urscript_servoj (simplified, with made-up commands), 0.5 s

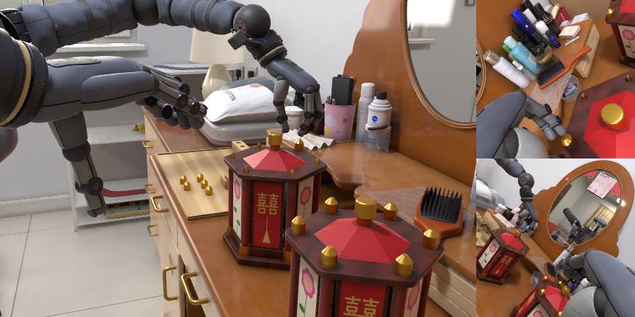R joints 77 109 -70 123 146 -42 -53, 402 -331 322, 33 37 -86, 58 64 50, 96, tips 15 -12 123, 21 106 124, 4 106 125, -13 107 122, -28 104 102. L joints 105 37 -106 87 90 -47 22, 644 121 225, 0 -3 -100, -86 52 -1, 21, tips 14 -27 125, 23 -62 126, 6 -65 125, -10 -43 56, -22 -42 51. Torso joints 649. Base. Camera 464 -749 462, 7 94 -32, 100 -7 1
right: servoj([1.3460, 1.9053, -1.2149, 2.1548, 2.5488, -0.7335, -0.9321])
right: rq_move(0)
right: set_thumb([0.015, -0.012, 0.123])
right: set_index([0.021, 0.106, 0.124])
right: set_middle([0.004, 0.106, 0.125])
right: set_ring([-0.013, 0.107, 0.122])
right: set_little([-0.028, 0.104, 0.102])
left: servoj([1.8288, 0.6438, -1.8548, 1.5107, 1.5759, -0.8255, 0.3821])
left: rq_move(199)
left: set_thumb([0.014, -0.027, 0.125])
left: set_index([0.023, -0.062, 0.126])
left: set_middle([0.006, -0.065, 0.125])
left: set_ring([-0.010, -0.043, 0.056])
left: set_little([-0.022, -0.042, 0.051])
set_torso([0.649])
set_base([0.000, 0.000, 0.0000])

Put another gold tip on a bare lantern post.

right: servoj([1.3469, 1.9067, -1.2161, 2.1553, 2.5501, -0.7336, -0.9337])
left: servoj([1.8312, 0.9500, -1.9228, 1.8244, 1.4464, -0.7789, 0.4169])
left: rq_move(166)
left: set_thumb([0.014, -0.022, 0.125])
left: set_index([0.023, -0.071, 0.125])
left: set_middle([0.006, -0.071, 0.125])
left: set_ring([-0.010, -0.039, 0.064])
left: set_little([-0.021, -0.039, 0.058])
set_base([0.000, 0.000, 0.0003])
